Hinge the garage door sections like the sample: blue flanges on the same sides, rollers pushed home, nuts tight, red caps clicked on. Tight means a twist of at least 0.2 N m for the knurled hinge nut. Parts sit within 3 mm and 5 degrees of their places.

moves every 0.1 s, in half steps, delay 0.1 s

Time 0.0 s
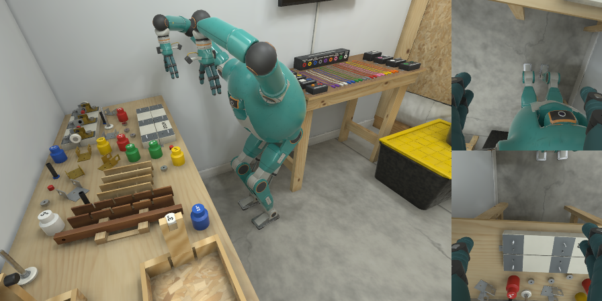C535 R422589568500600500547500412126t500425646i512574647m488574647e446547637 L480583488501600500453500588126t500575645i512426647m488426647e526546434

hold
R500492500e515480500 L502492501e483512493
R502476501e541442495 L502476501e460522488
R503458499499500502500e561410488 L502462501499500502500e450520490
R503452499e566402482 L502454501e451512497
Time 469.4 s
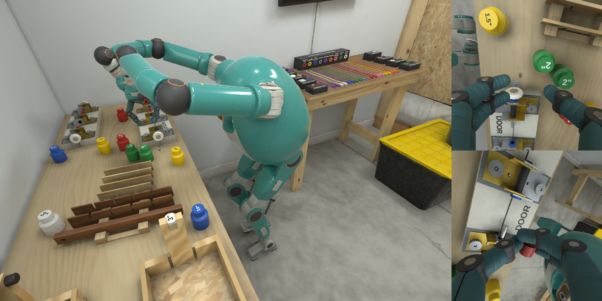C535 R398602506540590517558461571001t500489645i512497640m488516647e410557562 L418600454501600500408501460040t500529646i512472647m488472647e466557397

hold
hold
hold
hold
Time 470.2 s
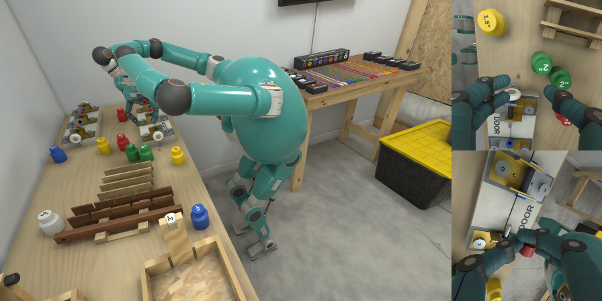C535 R399602506539591517559462571001t500489645i512497640m488516647e410557562 L419600454500600500408500460040t500529646i512472647m488472647e466557397

R515560500500502500500e502502512 L495572533
R517580501500504500500 L495598543500504500500t500494500i500505500
R517584501500504500500 L495602543499504502500t500494500i500505500m500506500
R514578502500504500500 L496596531t500498500i500502500m500502500
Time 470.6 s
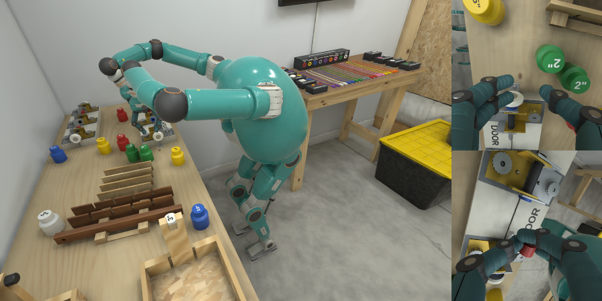C535 R403619506539591516560461570001t500489645i512497640m488516647e410560565 L418621463500600500407500462026t500522646i512478647m488479647e461566401

R509564499 L498578514500502500500t500492497i500506498m500506498
R504536500 L500544504t500498500i500503500m500503500
Lt500491497i500507498m500507498
Lt500484494i500512496m500513496
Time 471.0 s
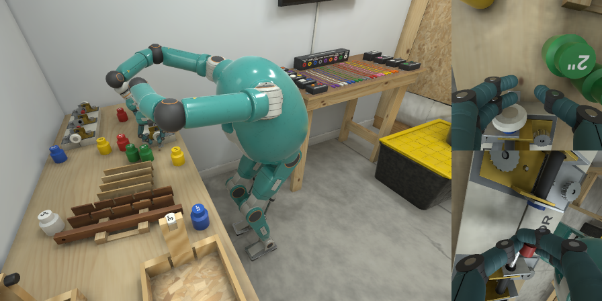C535 R404626506539591516561462570001t500489645i512497640m488516647e409564566 L418629464500600500407500463014t500515644i512484646m488484646e460571402

Lt500502501i500500501m500499501
L500500500m500496502
hold
R498504499498502499500
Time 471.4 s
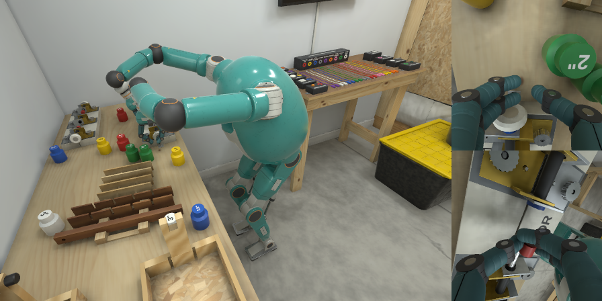C535 R404626506539591515561462570001t500489645i512497640m488516647e409564566 L418629464500600500407500463018t500518645i512483647m488483647e460571402

R497510497494508498500 L500500504
R499516497494508498500 L499500508502502501500i500499500m500499500
R501518498496504498500 L497500507
R502516496 L497502507
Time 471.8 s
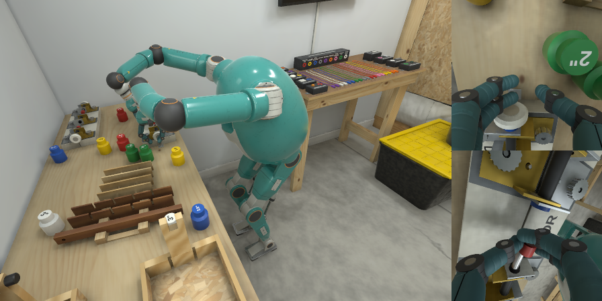C535 R403629506541591511563463568001t500489645i512497640m488516647e409566567 L418629465500600501407500464020t500519646i512482647m488482647e459572402

R500512496 L499502508
R502508496 L499500508
R502502494 L498500506
R503500493 L498500506500502500500
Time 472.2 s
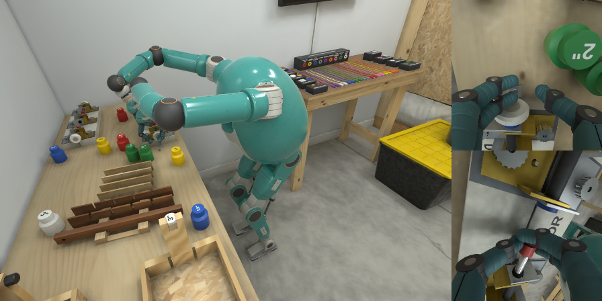C535 R404630504541591511563463568001t500489645i512497640m488516647e409566566 L417629467500600501407500464020t500519646i512482647m488482647e459572404

R503500493 L498500506
R503500493
R504500491 L499500502
R504500491 L499500502
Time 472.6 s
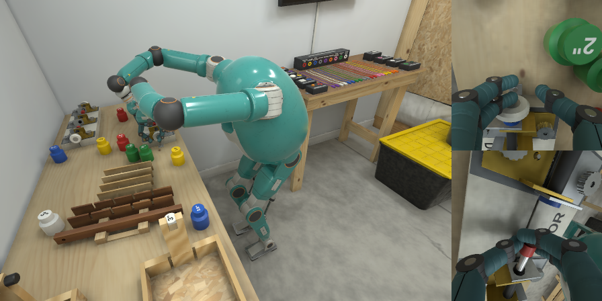C535 R404630503541591511563463568001t500489645i512497640m488516647e408566565 L417629467500600500406500465020t500519646i512482647m488482647e458572404

hold
hold
hold
R498500504 L500500500
R495498511 L501500498
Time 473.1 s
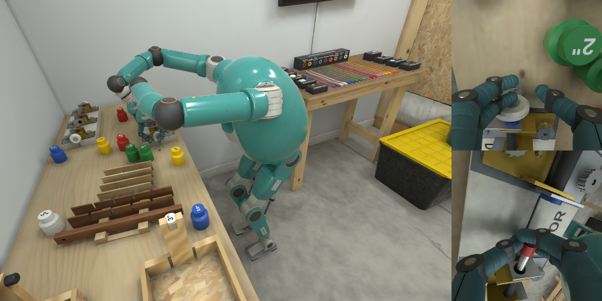C535 R404630503541591511563463568001t500489645i512497640m488516647e408567565 L417629467500600501406500465020t500519646i512482647m488482647e459572404

R494496515 L501500498m500501499
R494494515 L501500498
R496494509
hold
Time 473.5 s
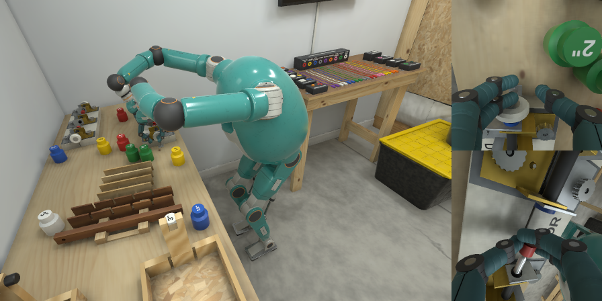C535 R403629506541591511563463568001t500489645i512497640m488516647e409566567 L417629467500600501406500465019t500519646i512482647m488483646e459572404

Lm500499501
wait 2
R500496500502498501500
R500492500
R501490498504498502500 L501498498
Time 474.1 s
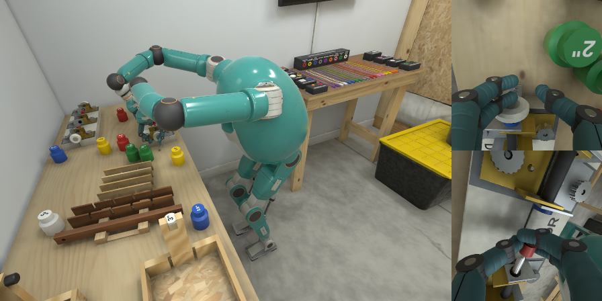C535 R403628506541591512563463569001t500489645i512497640m488516647e409566567 L417629467500600501407500464020t500519646i512482647m488482647e459572404

R501492498504498502500
R501504498502498501500e500496496
R501514498e500496496 L501500498500498500500
R503514497e498504495
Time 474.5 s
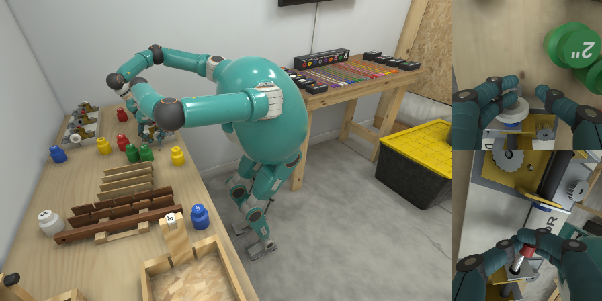C535 R403629506540591514562462569001t500489645i512497640m488516647e409565566 L417629466500600501407500464020t500519646i512482647m488482647e459572403

R502508496e499502497
R502506496e499502497 L501500503
R502502494 L500500506
R503502493 L498500506
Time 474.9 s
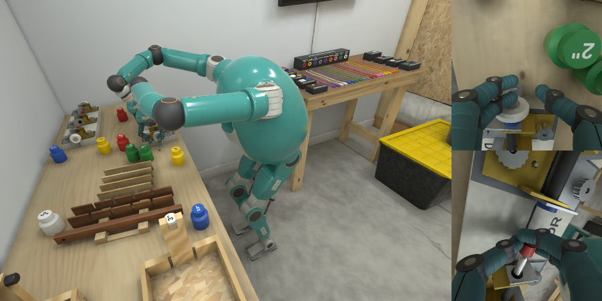C535 R404630505540591514562462569001t500489645i512497640m488516647e409566565 L417629467500600501407500464020t500519646i512482647m488482647e459572404

R504498491 L498498506
R504500491 L498500504
R503500493
R502500494 L499500502
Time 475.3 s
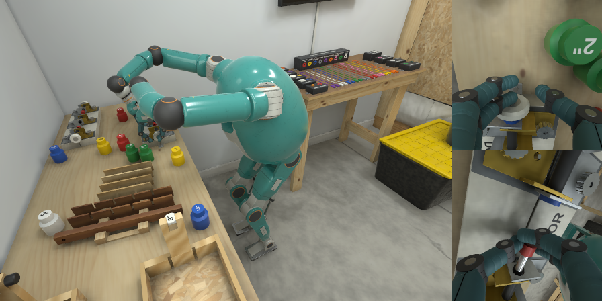C535 R404630503540591514562462569001t500489645i512497640m488516647e408566564 L417629467500600500407500464020t500519646i512482647m488482647e458572404

hold
L498500504500500500500m500501499
hold
R502500496
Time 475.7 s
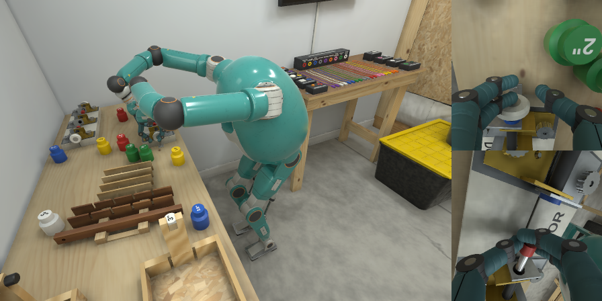C535 R404630503540591514562462569001t500489645i512497640m488516647e408565564 L417629467500600500407500464020t500519646i512482647m488482646e458572405

R504500491 L498500506
R505500487 L497500507
R505500487 L498500510
R503500493 L496500509
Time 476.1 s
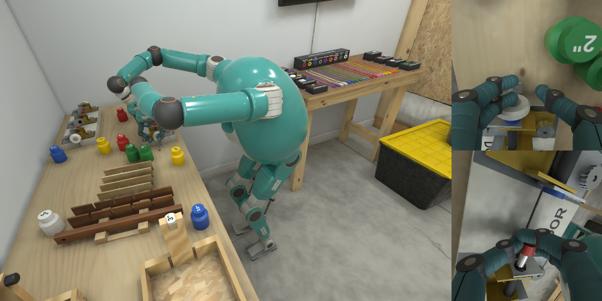C535 R405630501540591514562462569000t500489645i512497640m488515646e408566562 L417629468500600500407500464020t500519646i512482647m488482646e458572405

R503498493t500518491i500498499m500472486 L495500511
R504498491 L495500513m500500501
R505498487 L496500516
R506498485t500516492 L494500519
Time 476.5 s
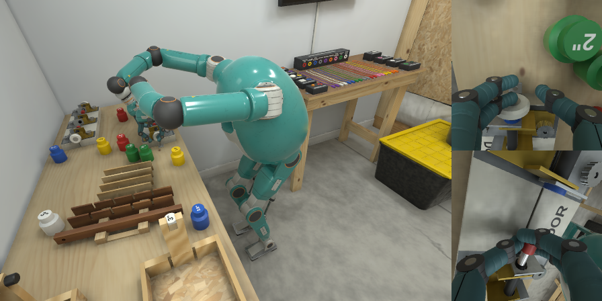C535 R405630501540591515562462568000t500490645i512497640m488516646e408566561 L417629468501600499406500465020t500519646i512482647m488482647e458572406

R507498483 L493500521
R509498482t500521489m500477492 L493500523
hold
hold
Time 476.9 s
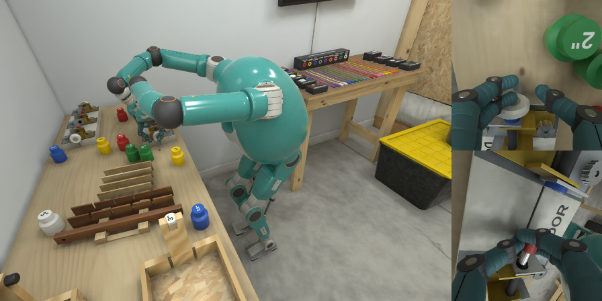C535 R406630499539591515562462568000t500494644i512497640m488519649e408566561 L416629468501600499406500465020t500519646i512482647m488482647e458572407

Rt500514492i500501501m500476490
Rt500509495i500504503m500478492
Rt500504497i500507504m500482493
R506500490t500503498i500508504m500483494
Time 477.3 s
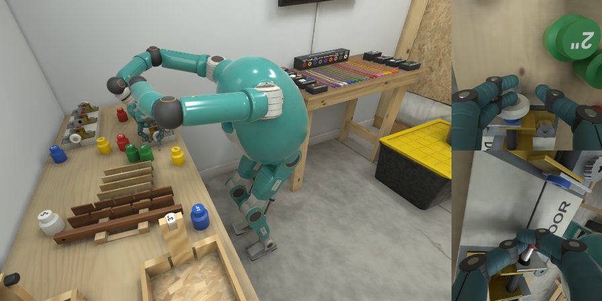C535 R406630499539591515562462568000t500493644i512497640m488520649e408566560 L416629468501600499406500466020t500519646i512482647m488482647e457572407

R508500486t500502499i500509505m500484495 Lm500501500
R506502490t500505498i500508504m500486495
R503504497
R502506501t500500499i500510505m500495498
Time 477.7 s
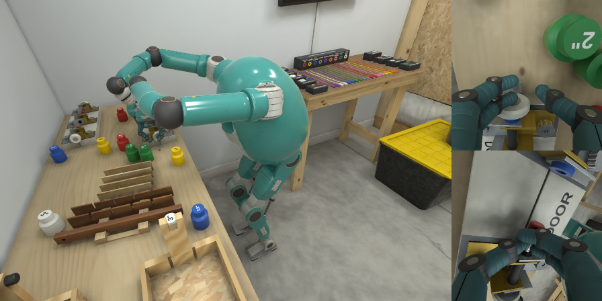C535 R407629496540591514562462569000t500494643i512498640m488510646e407566558 L416629468501600499406500465020t500519646i512482647m488482647e457572407

Rt500499500i500510505m500496499
L493500521
hold
Rt500501500i500509505
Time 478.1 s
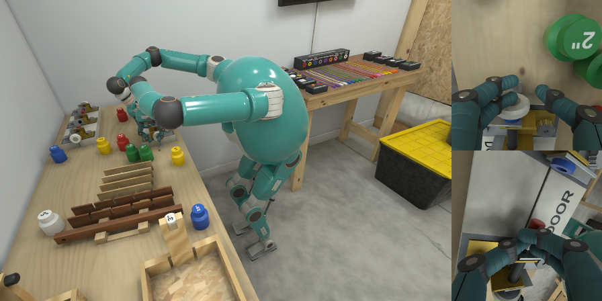C535 R407629496540591514562462569000t500493643i512498640m488511646e407566558 L416629468501600499406500465020t500519646i512482647m488482647e457572407

R502508501m500495499 L495500517
R503508499 L497500514
R503506497 L497500512
R504506495 L498500510
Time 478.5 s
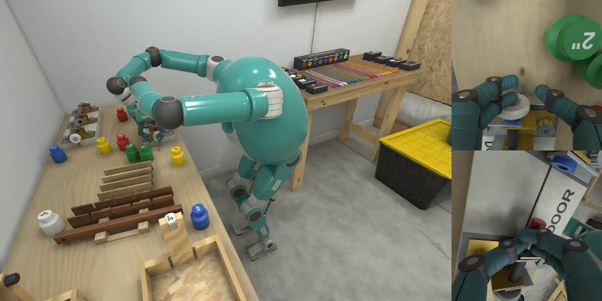C535 R407629495540591514562462569000t500493644i512498640m488511647e407566558 L417629468500600500406500465020t500519646i512482647m488482647e458572406

hold
Ri500509505m500495498
Rt500499500i500510505
Rt500498501m500496499
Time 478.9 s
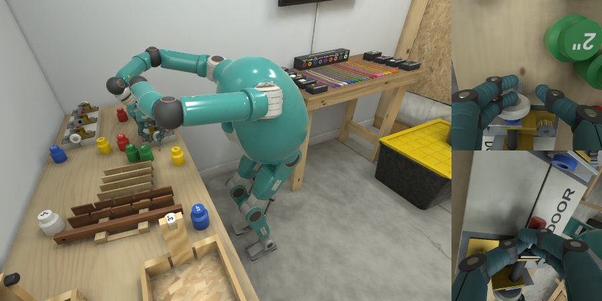C535 R407629495540591514562462569000t500493644i512499641m488512647e407566557 L417629468500600500406500465020t500519646i512482647m488482647e458572406

Ri500511505 L496500509
R503502499m500496499 L498500506
R500496500500500500500t500497501m500496499 L498500504
R500492500 L499500502
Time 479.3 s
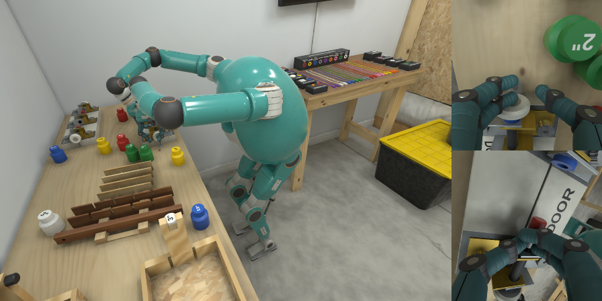C535 R407629495540591514562462569000t500492644i512502642m488512647e407565557 L417629468500600500406500465020t500519646i512482647m488482647e458572405

R499490502t500496501i500510505m500498499 L501500498500500500500
R501488503t500496501i500509504m500498499 L501500498m500499500
Rt500498501i500507504 L501500498
Ri500503502
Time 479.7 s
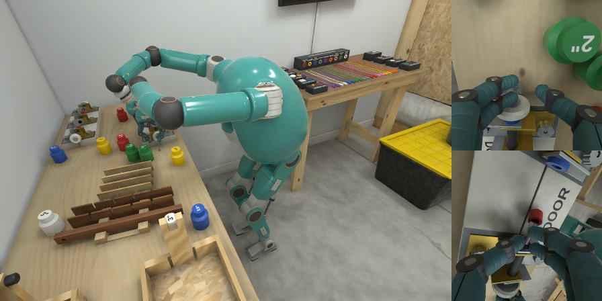C535 R407627495540591514562462569005t500488645i512511647m488510646e407564558 L417629467500600500406500465020t500519646i512482647m488482647e458572405

Ri500499500m500501500
R500500500 L500500500
Lm500501500
R501484503t500493500i500506499m500508500
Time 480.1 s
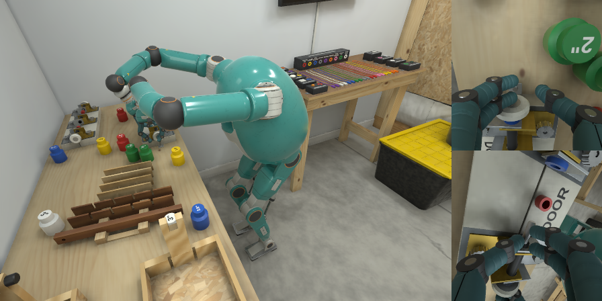C535 R408626496540591514562462569005t500488646i512511647m488510646e407564558 L417629467500600500406500465020t500519646i512482647m488482647e458572405

R501452507t500489500i500510500m500511501
R500438515499510508500i500510500
R501454529497530523500m500506500
R504476538493546534500
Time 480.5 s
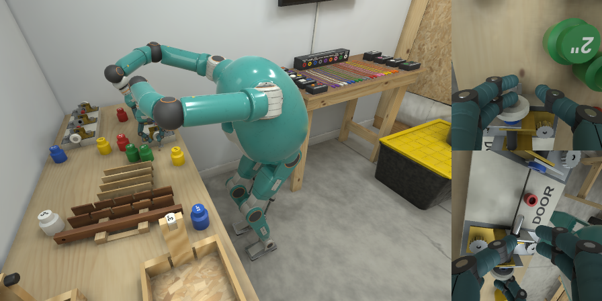C535 R407617499534594509571468562025t500478646i512520647m488520647e410559564 L417629467500600500406500465020t500519646i512482647m488482647e458571405

R504488543490552535500
R503496545486554533500
R504502543485554531500
R504512538485550526500
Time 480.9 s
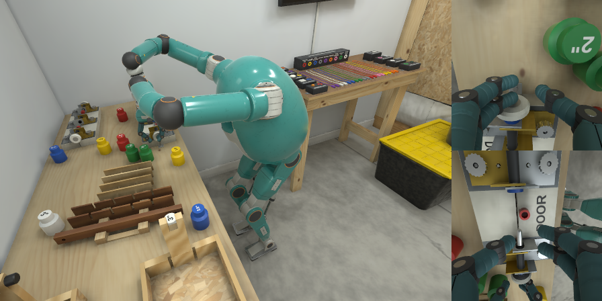C535 R408615508509599492595494530027t500478646i512521647m488521646e420556585 L417629467500600500406500465020t500519646i512482647m488482647e458572405

R503526529485540520500
R501530520488526513500
R501518509493512506500
hold
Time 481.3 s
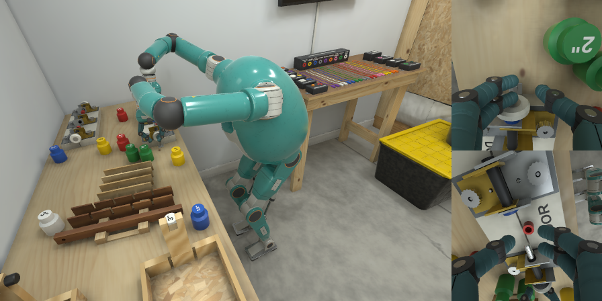C535 R408620512495598483599507509027t500478646i512521647m488521646e426557595 L417629467500600500406500465020t500519646i512482647m488482647e458572405

hold
hold
R500502500
R501506498
R501510498
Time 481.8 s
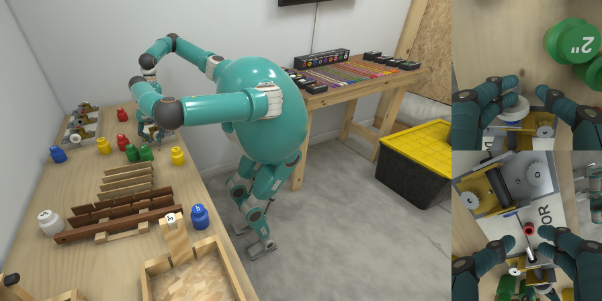C535 R408621512495598483599506510027t500478646i512521647m488521646e426557595 L417629467500600500406500465020t500519646i512482647m488482647e458572405

R501512498503500499500
R500512500
R500512500
R503512499
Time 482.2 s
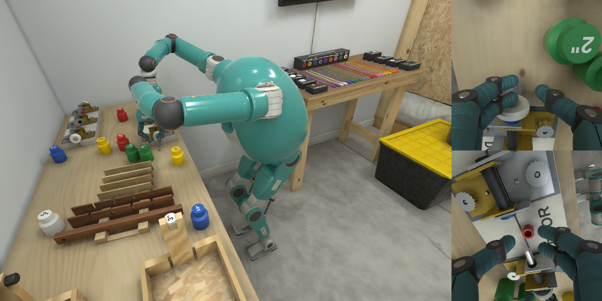C535 R408623511496599484599506510027t500478646i512521647m488521646e425558594 L417629467500600500406500465020t500519646i512482647m488482647e458572405

R503512499
R501512498e499496497
R499512497
R499510497
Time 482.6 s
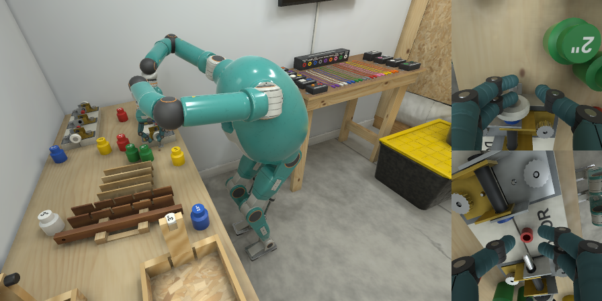C535 R408626511496599484599506510027t500478646i512521647m488521646e425558593 L417629467500600500406500465020t500519646i512482647m488482647e458571405

R498512499
R498510499
R501512498
R501512498
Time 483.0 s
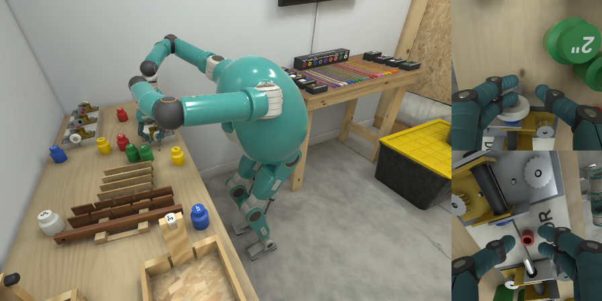C535 R408629511496599484599506510027t500478646i512521647m488521646e424559593 L417629467500600500406500465020t500519646i512482647m488482647e458571405

R499512497
R499510497
R499510497
R498512499
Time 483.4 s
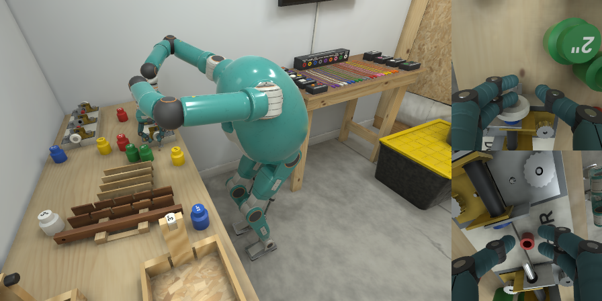C535 R408631510496599484599506510027t500478646i512521647m488521646e423559592 L417629467500600500406500465020t500519646i512482647m488482647e458571405

R498512499
R501508498
R500500500
hold
